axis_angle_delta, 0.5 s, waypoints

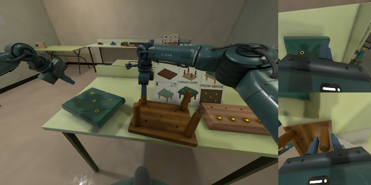R 543 -14 914, -1 -1 -100, 99 -11 -1, 40. L 568 392 955, 49 -23 -84, 76 -36 54, 0. Base. Camera 118 2 1203, 82 2 -57, 3 -100 0

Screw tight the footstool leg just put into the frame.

right position: 0.0 0.1 0.0; rotation: -0.08 -0.61 -0.79 0.4; gripper: 0.0
left position: 0.0 0.0 0.0
base: 0.0 0.0 0.0
